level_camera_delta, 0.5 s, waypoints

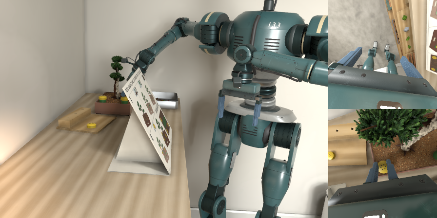R -174 353 1534, -50 86 1, 4 1 100, 24. L 258 298 1022, 0 100 0, -81 0 59, 110. Base. Camera 1317, 1 26 96, 100 -5 0

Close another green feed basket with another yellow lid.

R500501500500500500492
